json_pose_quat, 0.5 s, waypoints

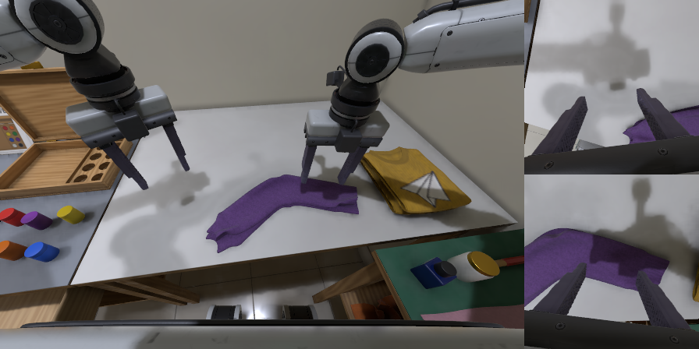R 418 -147 834, 0 -1 -100, -4 -100 1, 79. L 400 214 871, 0 0 -100, 58 -81 0, 79. Base. Head 0 50. Camera 147 0 1168, 64 0 -77, 0 -100 0
{"right": {"position": [0.418, -0.147, 0.834], "rotation": [0.004, 1.000, -0.022, 0.000], "gripper": 0.079}, "left": {"position": [0.400, 0.214, 0.871], "rotation": [0.002, -0.952, -0.306, 0.002], "gripper": 0.079}, "base": [0.000, 0.000, 0.000], "head": [0.000, 0.873]}

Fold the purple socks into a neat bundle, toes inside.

{"right": {"position": [0.419, -0.127, 0.797], "rotation": [0.001, 1.000, -0.023, 0.002]}, "left": {"position": [0.400, 0.214, 0.872], "rotation": [0.001, -0.952, -0.306, 0.002]}}
